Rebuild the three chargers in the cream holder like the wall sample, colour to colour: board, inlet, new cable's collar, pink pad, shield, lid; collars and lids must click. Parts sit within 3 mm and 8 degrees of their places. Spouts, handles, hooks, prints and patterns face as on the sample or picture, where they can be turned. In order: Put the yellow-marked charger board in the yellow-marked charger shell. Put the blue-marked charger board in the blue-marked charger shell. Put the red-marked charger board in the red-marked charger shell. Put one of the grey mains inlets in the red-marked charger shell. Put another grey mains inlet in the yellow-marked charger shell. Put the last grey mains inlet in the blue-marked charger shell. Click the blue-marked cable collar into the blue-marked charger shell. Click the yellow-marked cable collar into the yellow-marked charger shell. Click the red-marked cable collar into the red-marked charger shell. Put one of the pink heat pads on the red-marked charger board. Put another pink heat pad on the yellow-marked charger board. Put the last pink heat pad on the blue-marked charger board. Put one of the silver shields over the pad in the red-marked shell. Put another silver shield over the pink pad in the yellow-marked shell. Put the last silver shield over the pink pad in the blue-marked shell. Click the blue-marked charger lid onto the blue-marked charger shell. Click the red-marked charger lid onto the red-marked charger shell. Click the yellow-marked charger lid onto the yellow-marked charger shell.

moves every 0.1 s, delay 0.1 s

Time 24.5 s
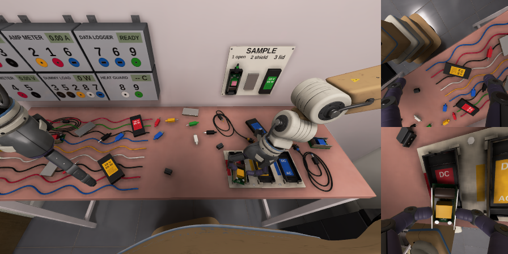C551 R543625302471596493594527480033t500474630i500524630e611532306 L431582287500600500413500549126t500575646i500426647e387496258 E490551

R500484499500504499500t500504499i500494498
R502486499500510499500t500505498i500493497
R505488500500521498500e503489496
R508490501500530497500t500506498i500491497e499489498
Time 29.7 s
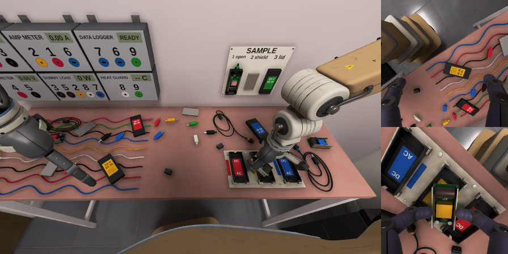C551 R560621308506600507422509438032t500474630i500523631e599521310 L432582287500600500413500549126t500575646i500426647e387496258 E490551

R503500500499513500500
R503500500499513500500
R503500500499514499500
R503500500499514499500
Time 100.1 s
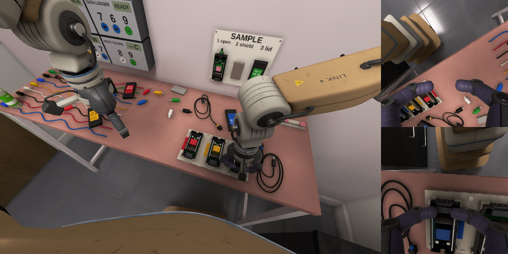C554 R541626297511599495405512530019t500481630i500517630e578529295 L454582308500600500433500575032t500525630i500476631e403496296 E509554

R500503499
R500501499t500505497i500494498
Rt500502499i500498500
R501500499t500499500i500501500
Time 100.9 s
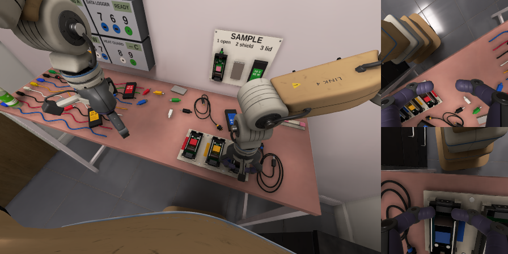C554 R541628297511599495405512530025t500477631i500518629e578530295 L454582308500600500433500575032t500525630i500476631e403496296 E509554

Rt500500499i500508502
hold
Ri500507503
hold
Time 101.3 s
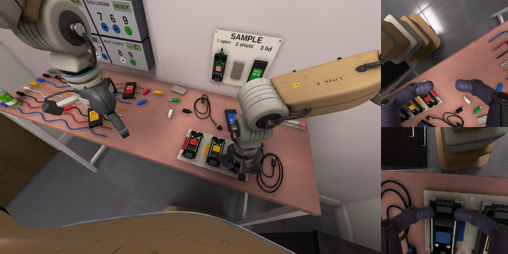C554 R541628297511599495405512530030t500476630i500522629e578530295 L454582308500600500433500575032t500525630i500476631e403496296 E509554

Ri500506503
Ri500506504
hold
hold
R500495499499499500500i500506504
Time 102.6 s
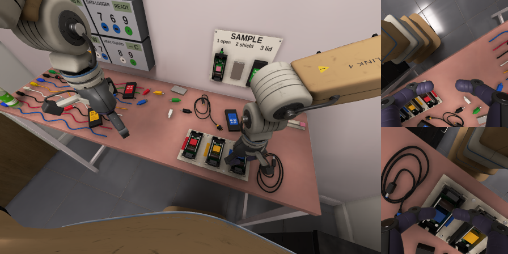C554 R544619301509600502406509467024t500479629i500519629e582521293 L454582308500600500433500575032t500525630i500476631e403496296 E509554

R517494512499454501500t500503499i500497499
R516496512499455501500t500501500i500499500
R517497512499455501500t500501501i500501501
R517498512498454501500t500500501
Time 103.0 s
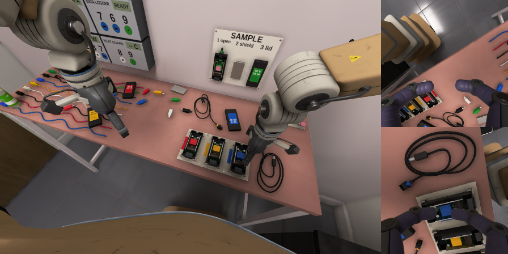C554 R551617307505600506448507415020t500480629i500517629e589516290 L454581308500600500433500575032t500525630i500476631e403496296 E509554

R516498512498455501500e513495494
R517499512499454501500e510493494
R517500512499454500500e509498496
R516501512499454500500e510506498
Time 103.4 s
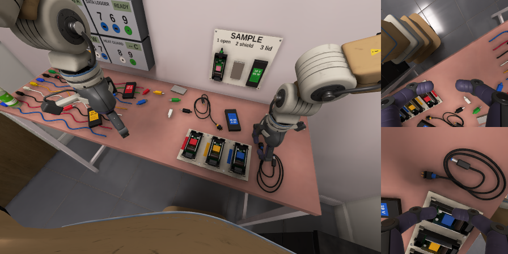C554 R558617313500600505513505401022t500480630i500519631e595514287 L454581308500600500433500575032t500525630i500476631e403496296 E509554

R516503512498455500500e509511500
R516504512498454499500e508513501
R514505510499454499500e505513502
R511507508500455499500e502513503
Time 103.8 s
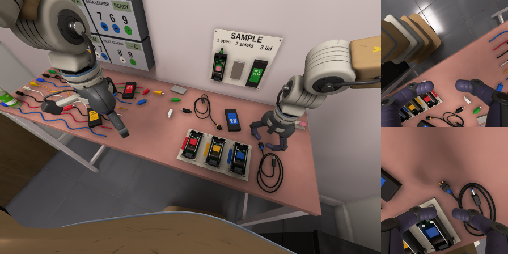C554 R565618319499600501573502431022t500480630i500519631e599517287 L454581308500600500433500575032t500525630i500476631e403496296 E509554

R509508506500456499500e498511504
R507508504500462499500e496509504
R504508502500472499500e499511503
R502508501500483499500
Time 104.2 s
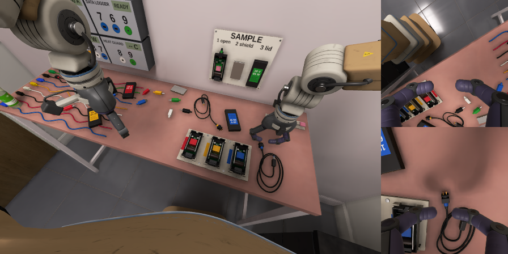C554 R568622322500600500599500484022t500480630i500519631e600521288 L454581308500600500433500575032t500525630i500476631e403496296 E509554

R502507500500492500500
hold
hold
hold
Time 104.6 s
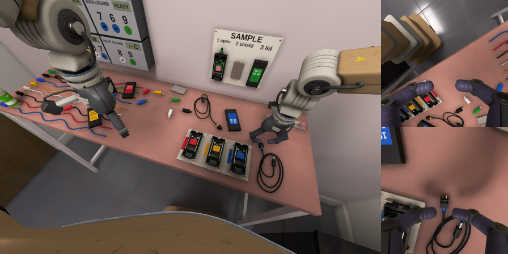C554 R569625322500600500600500495022t500480630i500519631e600524288 L454581308500600500433500575032t500525630i500476631e403496295 E509554

R500503497500501500500
R500507496
R500509497500501500500
R500508499
R500506499
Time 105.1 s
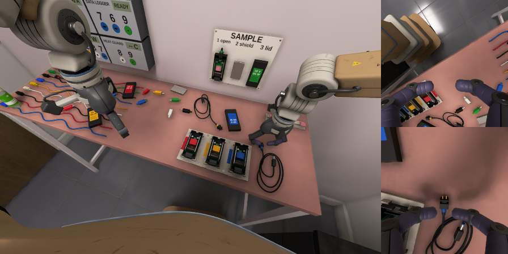C554 R569628321500600500600500494022t500480630i500519631e600526289 L454581308500600500433500575032t500525630i500476631e403496296 E509554

R500504498
R500502498
hold
hold
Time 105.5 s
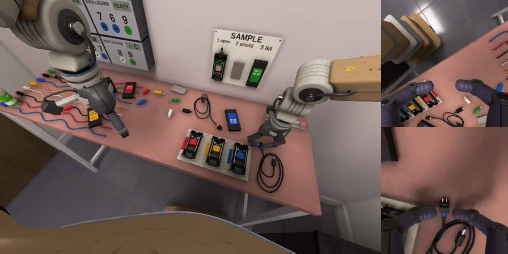C554 R569630321500600499600500494022t500480630i500519631e599528289 L454581308500600500433500575032t500525630i500476631e403496295 E509554

Rt500505500i500495500
hold
Rt500505500i500495500
Rt500503500i500495500
Rt500503500i500495500
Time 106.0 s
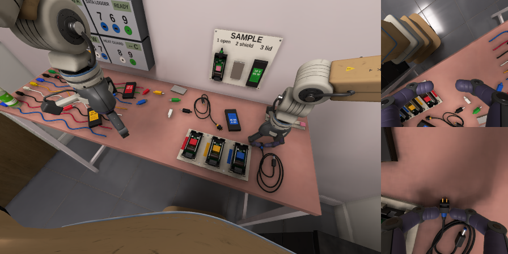C554 R569630321500600500600500494013t500485630i500514631e599528289 L454581308500600500433500575032t500525630i500476631e403496296 E509554

Rt500498500i500499500
Rt500501498i500495497
hold
Rt500504498i500494497
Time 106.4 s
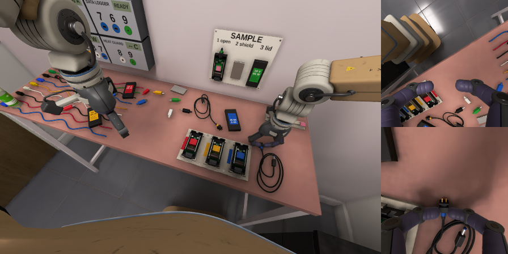C554 R569630321500600500600500494010t500485630i500512630e599528289 L454581308500600500433500575032t500525630i500476631e403496296 E509554

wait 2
R500493499t500505498i500493497
R500486498500501500500
R500478496500506500500t500506497i500491496
R500472494500512500500
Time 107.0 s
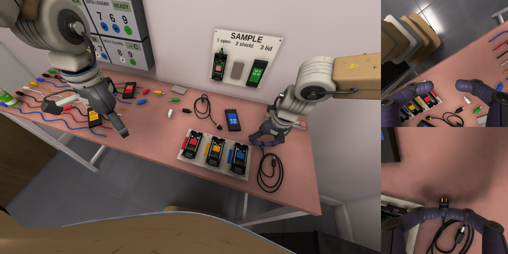C554 R569628321500600500600500493009t500486630i500512631e600526289 L454581308500600500433500575032t500525630i500476631e403496295 E509554

R500471493500521500500t500507496i500489494
R500471493500529499500
R500472492500532499500
R499472491500533500500
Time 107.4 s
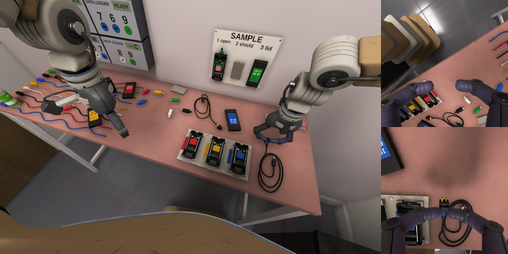C554 R569616319500600500593500464009t500486630i500512631e603520286 L454581308500600500433500575032t500525630i500476631e403496296 E509554

R499473490499534500500
R500473489499534500500e504487493
R499473488500534500500e501480491
R499473488500534500500e500479491
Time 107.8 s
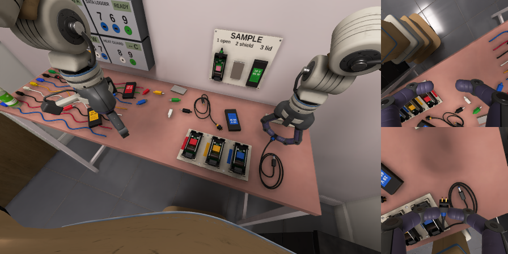C554 R568605315500600500565500424009t500486630i500512631e606515282 L454581308500600500433500575032t500525630i500476631e403496296 E509554

R499473488499534500500e499478490
R499473488499534500500e499481490
R499474488499533500500e499481489
R499474488500533500500e499481488
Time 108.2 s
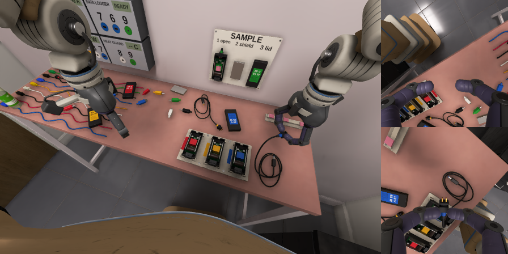C554 R568593311500600500520500402009t500486630i500512631e607505277 L454581308500600500433500575032t500525630i500476631e403496296 E509554

R500473487500534499500e499482488
R500473487499534500500e498481486
R499474488499533500500e498483487
R499474488500533500500e497483486
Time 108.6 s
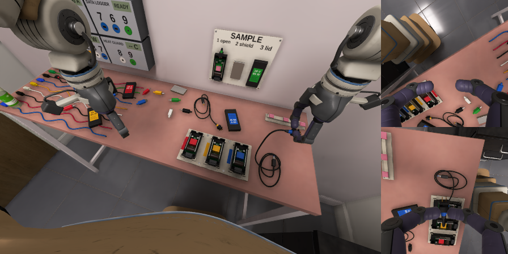C554 R568582306500600500471500404009t500486630i500512631e607497271 L454581308500600500433500575032t500525630i500476631e403496296 E509554

R499474488500534500500e497482484
R499474487500534500500e497484485
R499474487500533500500e496483484
R499477491500532500500e495486487
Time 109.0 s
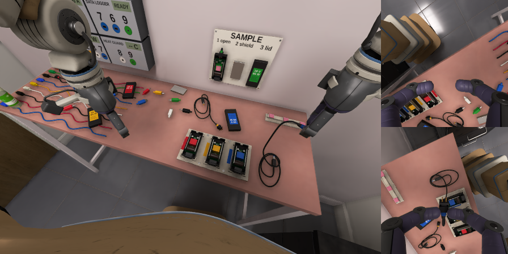C554 R568571301500600500428500431009t500486630i500512631e607489264 L454581308500600500433500575032t500525630i500476631e403496296 E509554

R501493504499529500500e494497501
R503513519499524500500
R505527530500520500500
R505534537501517500500
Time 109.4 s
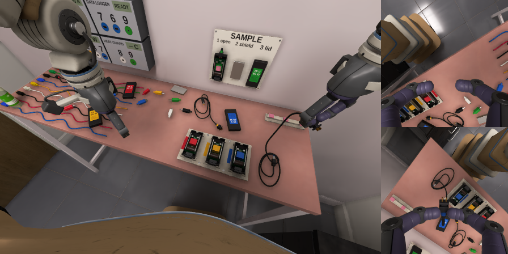C554 R568569303500600499406500467009t500486630i500512631e605487264 L454581308500600500433500575032t500525630i500476631e403496296 E509554

R505536538501515500500
R504538537501515499500t500508496i500488493
R499540533501515499500
R493542528501514500500
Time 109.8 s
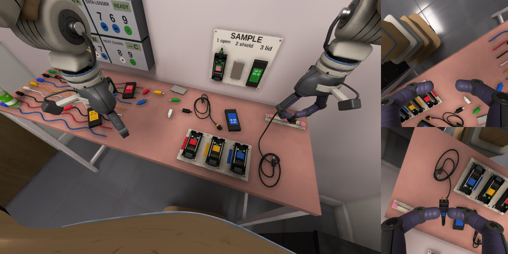C554 R570584319500600499400500491009t500486630i500512631e600498276 L454581308500600500433500575032t500525630i500476631e403496296 E509554

R484543519502515500500
R475543509502515500500
R468540497501514500500
R465538489501514500500
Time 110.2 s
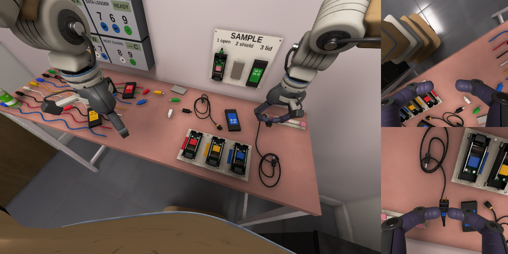C554 R564603328500600499401500514009t500486630i500512631e593511287 L454581308500600500433500575032t500525630i500476631e403496295 E509554

R470535487501511500500
R476533489501507500500
R486524493501503500500
R495515496
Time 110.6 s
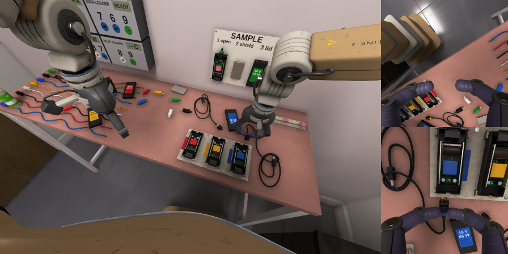C554 R551619324501600499404501529009t500486630i500512631e586523293 L454581308500600500433500575032t500525630i500476631e403496295 E509554

R500506498
hold
hold
hold
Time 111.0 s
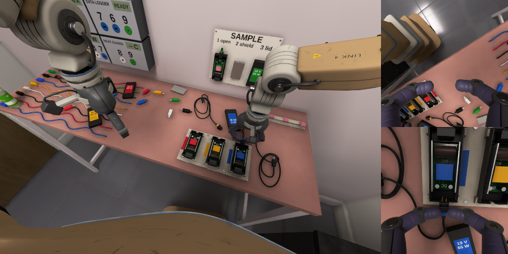C554 R549624324501600500405501530009t500486630i500512631e585526294 L454581308500600500433500575032t500525630i500476631e403496295 E509554

R501499499500500501500
R502499499501499502500
R502500499
R501501498
R500501498
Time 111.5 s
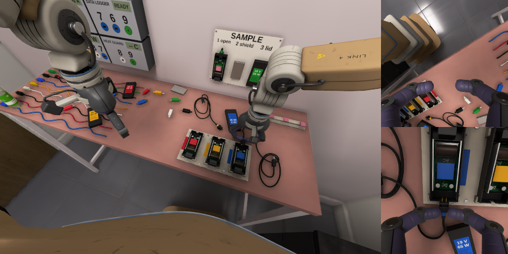C554 R549624324499600501404499529009t500486630i500512631e587526293 L454581308500600500433500575032t500525630i500476631e403496295 E509554

R500501499
hold
hold
hold
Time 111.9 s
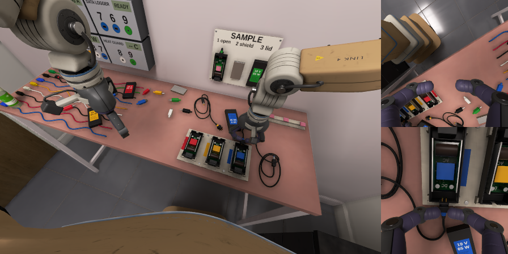C554 R549625324499600501404499529009t500486630i500512631e587527293 L454581308500600500433500575032t500525630i500476631e403496295 E509554

R501499498
R501500498
R500501498
R500502499
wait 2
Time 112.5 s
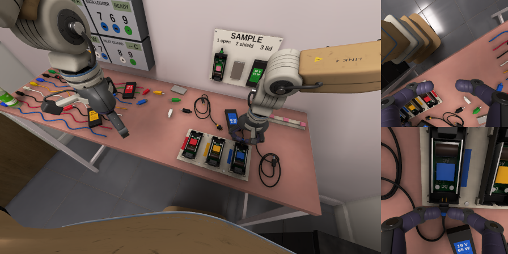C554 R549626324499600501404499529009t500486630i500512631e587528293 L454581308500600500433500575032t500525630i500476631e403496296 E509554

R501499498
hold
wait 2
R500500499499500499500t500511493i500483489
R500502499t500515490i500478485
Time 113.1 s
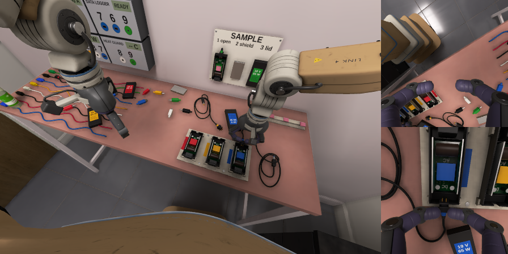C554 R549626324499600501404499529009t500486630i500512631e587528293 L454581308500600500433500575032t500525630i500476631e403496296 E509554

R500502499
R501503498
R500506497i500477484
R499509495e498503501
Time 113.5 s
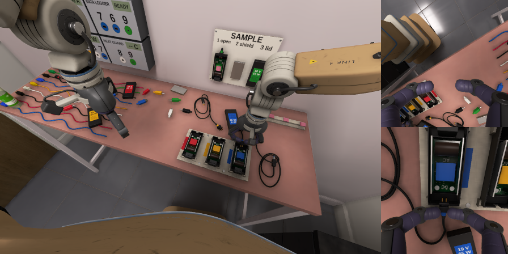C554 R549627324500600500404500529009t500486630i500512631e585529294 L454581308500600500433500575032t500525630i500476631e403496295 E509554

R499512494
R499513493
R499513492
R499511493
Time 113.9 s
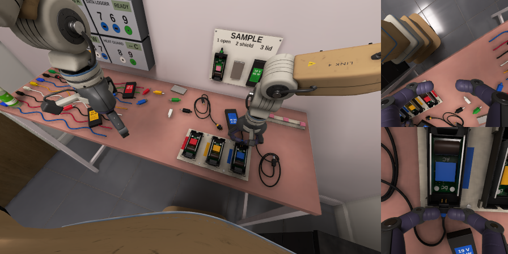C554 R549628324500600501404500530010t500485628i500512629e585528294 L454581308500600500433500575032t500525630i500476631e403496296 E509554

R499506495
R500500497i500477488
R501496498
R501493499
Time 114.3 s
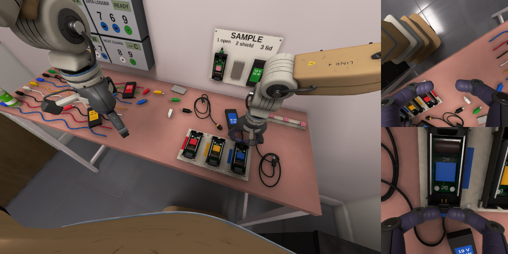C554 R549628324500600500404500529010t500486629i500512630e585528294 L454581308500600500433500575032t500525630i500476631e403496295 E509554

R501493499i500477484
hold
hold
hold
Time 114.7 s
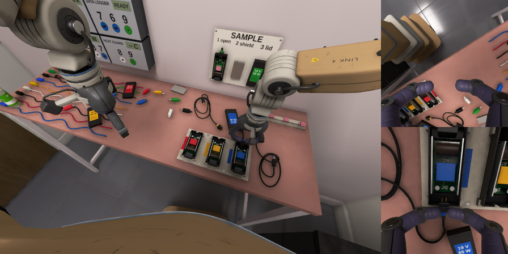C554 R549626324500600500404500529009t500486630i500512631e585527294 L454581308500600500433500575032t500525630i500476631e403496295 E509554

R500501499
R500503499t500512493i500482488
Rt500504498i500493497
Rt500499500i500501500
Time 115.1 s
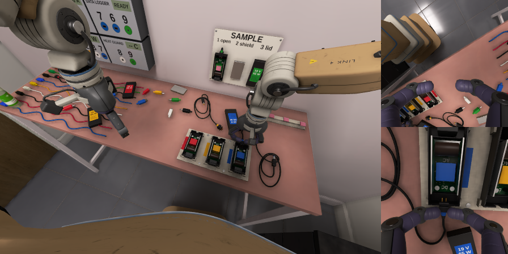C554 R549627324500600500404500529009t500486631i500512631e585528294 L454581308500600500433500575032t500525630i500476631e403496295 E509554

Rt500497500i500503500
Rt500494500i500506500
Rt500496500i500506500
Rt500499499
hold
